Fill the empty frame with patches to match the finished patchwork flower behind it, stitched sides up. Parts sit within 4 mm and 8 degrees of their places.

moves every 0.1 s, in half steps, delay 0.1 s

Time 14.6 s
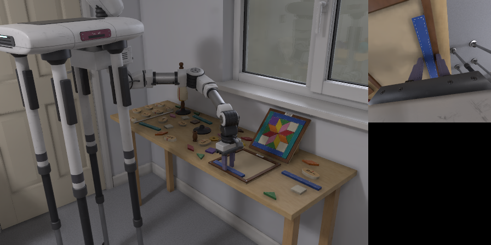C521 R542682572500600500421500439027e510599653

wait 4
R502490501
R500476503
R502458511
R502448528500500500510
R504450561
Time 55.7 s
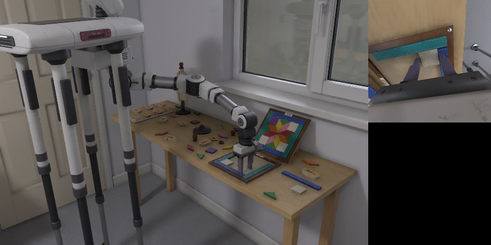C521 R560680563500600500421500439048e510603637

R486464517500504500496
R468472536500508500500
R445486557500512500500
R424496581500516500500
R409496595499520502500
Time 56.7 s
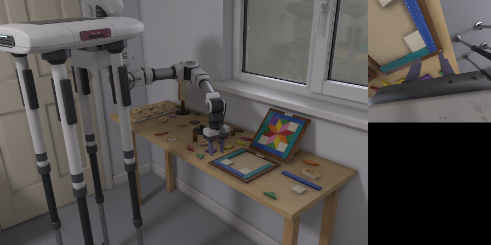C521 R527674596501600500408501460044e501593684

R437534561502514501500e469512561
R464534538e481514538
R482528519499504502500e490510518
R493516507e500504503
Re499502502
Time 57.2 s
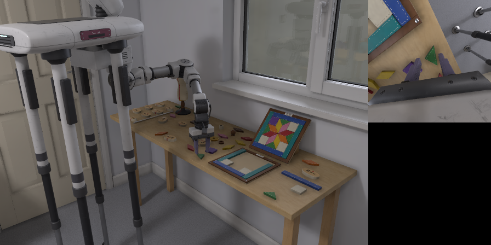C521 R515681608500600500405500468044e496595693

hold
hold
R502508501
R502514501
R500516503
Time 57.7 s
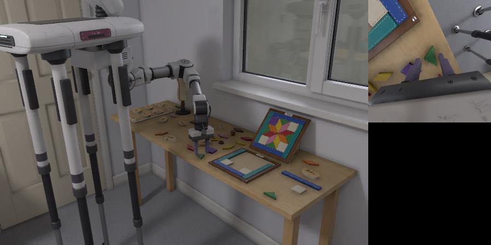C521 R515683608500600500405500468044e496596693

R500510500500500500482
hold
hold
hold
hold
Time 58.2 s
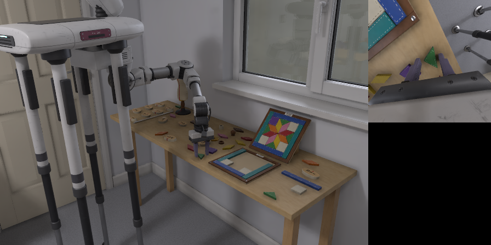C521 R515684608500600500405500468030e497596693

hold
hold
R500490500
R502476501
R508458496
R516450484500496500500
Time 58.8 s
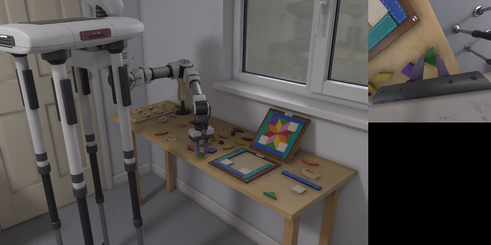C521 R515680608500600500405500468029e496594693

R536454462502490501500
R557468443502484501500
R580484421500478500500
R593496406500474500500
R597502400500472500500
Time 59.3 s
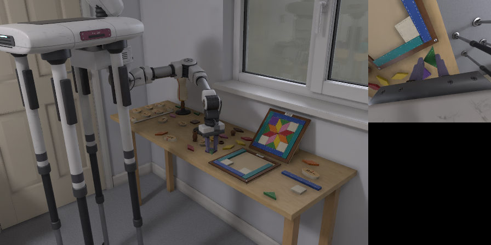C521 R531672593499600500411499454029e504593677

R595506403501474498500
R582516418501478498500
R562526436500482500500
R539526462
R521520481500494497500
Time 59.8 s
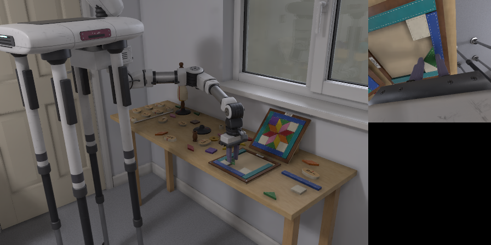C521 R549676574499600500420499440029e510599654

hold
hold
hold
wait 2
R500506500
R498512499
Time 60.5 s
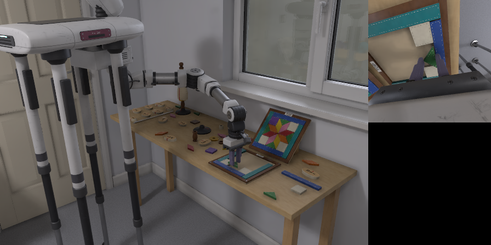C521 R550677574500600500421500439029e510599653

R498516499
R500514500
R500512500
R498508499
R497506498
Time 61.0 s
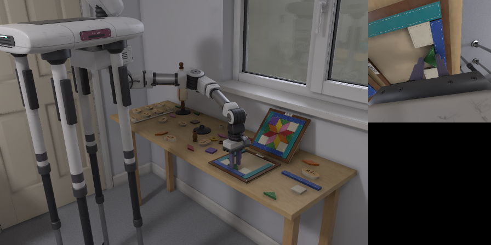C521 R550681574500600500421500439029e510601652

hold
hold
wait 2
R501500498500500500505
hold
R498500499
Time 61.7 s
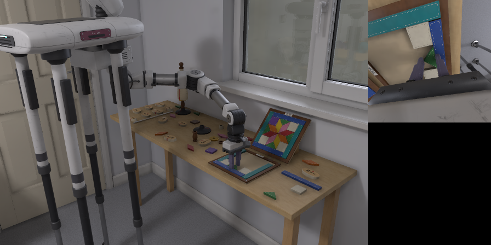C521 R550681573500600500421500439029e510601652

hold
hold
hold
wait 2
R486476500472490498500
R469452503446480494500
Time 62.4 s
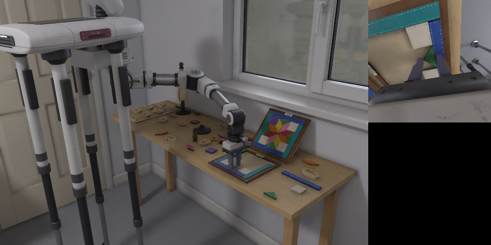C521 R549680572501600495422498438034e509601655

R460428518434478490500
R457422531439482486516
R454430555447484485500e424530664
R446446584457488482500e402534664
R438460616466492479500e375532664
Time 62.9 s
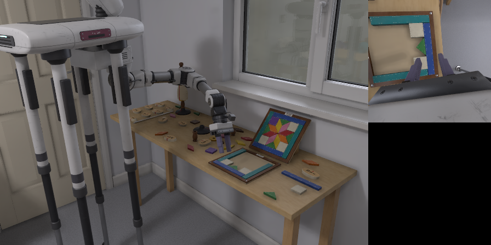C521 R537664584517585451430475433050e493606697

R437468634474496477500e352520655
R442476645486498475500e337504638
R448486647496502475500e331492616
R453494643504502473500e332484590
R458502639510504472500e332480568
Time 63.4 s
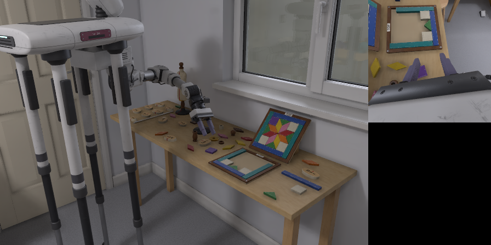C521 R523659618535573442426483435050e453607728

R459512632515502472500e339474548
R459520628518500474500e346470531
R455526620519498477500e351468517
R452530618519496479500
R443534616520494485500
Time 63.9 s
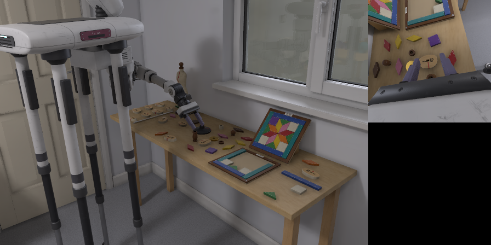C521 R511663650551572453425510434050e413600735

R438536620520492489500
R428536623519490494500e374432470
R422534629517488500500
R417530635514486505500
R416526644511482508500e418412450
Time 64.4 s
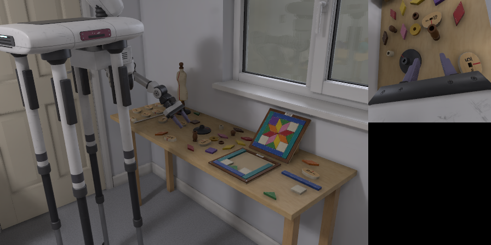C521 R492672682558575469432523430050e384582727

R416520654510482510500e390476440
R418514655506482512500e389520439
R426508658501480513500e410534447
R436506658498478513500e446530465
R451504656493476510500
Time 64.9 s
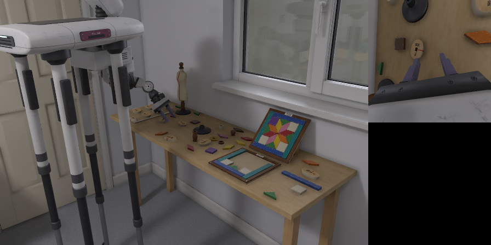C521 R471675721555582482444520420050e362583713

R465504651490476508500
R484504645487474505500
R499504636486472502500
R517506629486472500500
R529506626485472497500
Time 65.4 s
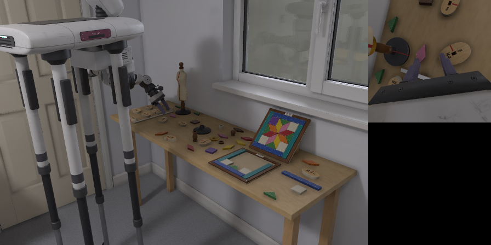C521 R467675756556582485463508407050e365593717

R539506622485474494500
R547504621486476492500
R554502618489478492500
R558504612492482494500
R557512593495488497500
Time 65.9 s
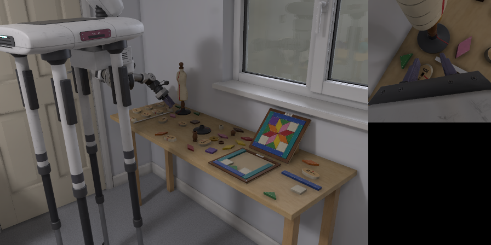C521 R478676786563576487482499402050e384605728

R553520571
R549516542503502502500
R545508519505506506500
R528502505
R512500501503502502500
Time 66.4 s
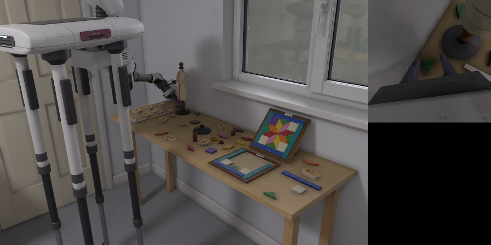C521 R489678796562577487481499402050e401609733

hold
hold
R502502501500498500462
R502504501
R503506500
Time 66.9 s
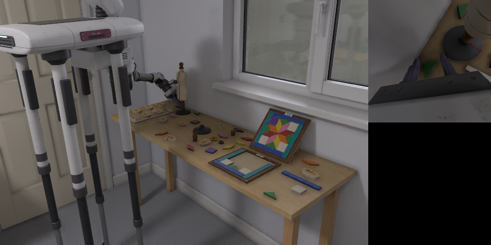C521 R489679797562578488482500402050e401609733

R503506500
R506508499
R507508500
R511514498
R514518498
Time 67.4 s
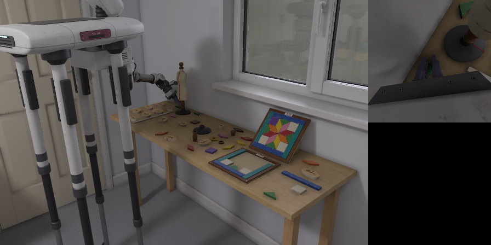C521 R490681797562578488482500402012e403610733

R507516500
R494506508
R479500517
R468500521
R463502525
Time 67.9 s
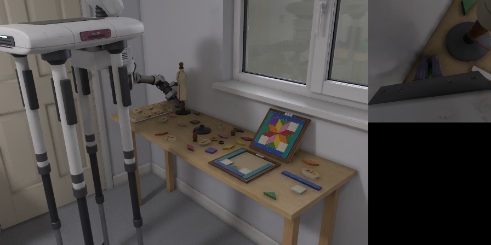C521 R488683799562578488482500402012e404612733

R462502527
R460502528
R460502528
R463502528
R466504525
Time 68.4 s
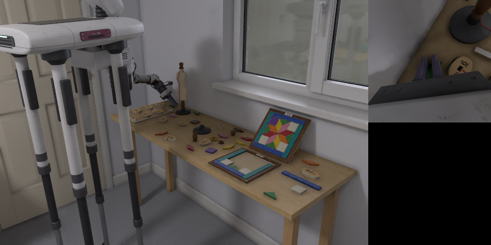C521 R478682805562577488482500402012e405613733

R473504520
R482504515
R493500507
R500494500
R501486498
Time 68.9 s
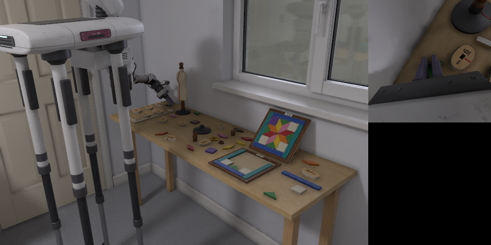C521 R474682808562578488482500402012e407614733

R500478497
R490472493502504504500
R477470484503512510532
R454478468506524519500e464450499
R436490455511536530500e461444500
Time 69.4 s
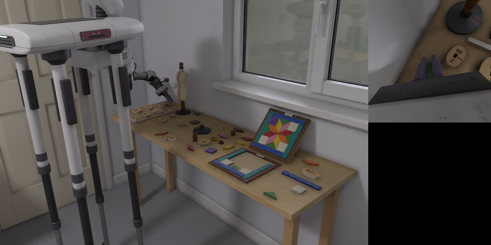C521 R470676805556582486474501403012e401607733

R433502456517550541500
R445508471524560546500
R478508499530566548500
R509508526533564543500
R536512542530554533500
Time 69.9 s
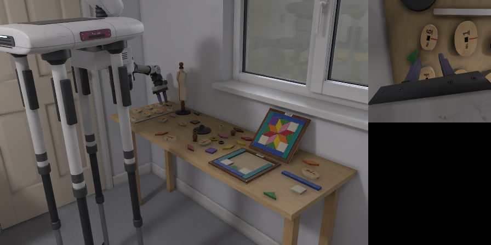C521 R461677801514598488431501428044e405595734

R541518546526540523500
R535520534517524514500
R521514519510512507500
R509508509
hold
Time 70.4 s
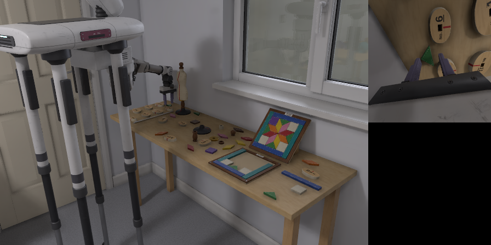C521 R468680808500600500418500443044e419597735

hold
hold
R505504503
R510508507
R511512505
R506510502
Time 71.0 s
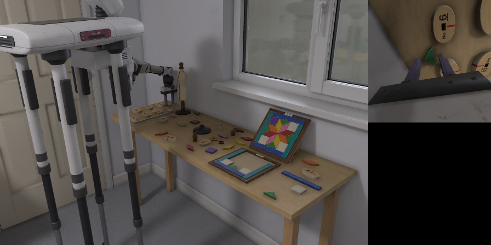C521 R469682809500600500418500443044e422599735

R500508500
R499506502502500501482
hold
R500500500500500500500
hold
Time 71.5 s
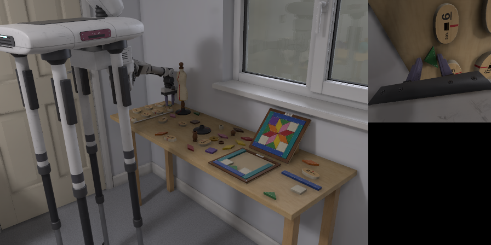C521 R469683809500600500418500443030e422600735

R497496500500500497500
R486482502504508488500
R472462505503518478500
R464440499505522472500
R468428487504524473500
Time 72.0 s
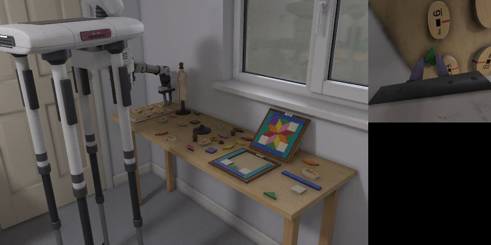C521 R465676809512599502413511451029e409596735

R477436459504524476500
R488450430502526480500
R497464400503528482500e399458466
R505468379503528485500
R510474360504526488500
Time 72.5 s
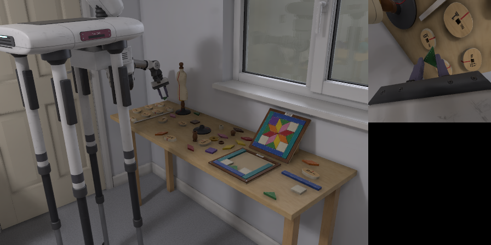C521 R462664791528596501408528472029e384585727

R515476354503522492500
R520480350503518495500
R525484349502514497500
R533488345503512500500
R540492342502508504500
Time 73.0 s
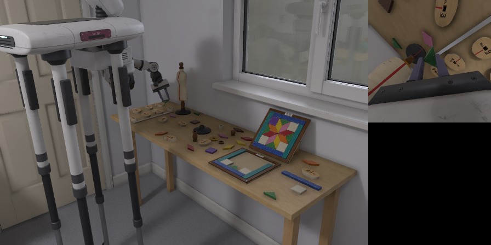C521 R468660754533594500406532487029e371573718

R551498340504506508500e527466507
R558504340505504511500e542502527
R569510346508502513500e583508546
R574514349508502516500e627502555
R585516352511502520500e670520563
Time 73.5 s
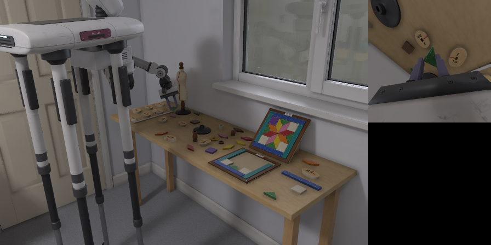C521 R484661715523597504403523492029e387569725

R589518355511502522500e702540556
R594522363510504524500e724560535
R596522370509508526500e732552504
R598524371509512526500
R598524371507516525500
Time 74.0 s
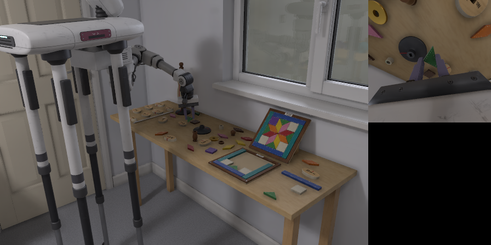C521 R508666681502599512400502499029e442580731

R598526371506522523500
R596524370503528520500
R591524371501532516500
R586522370498536510500
R580520368497540505500
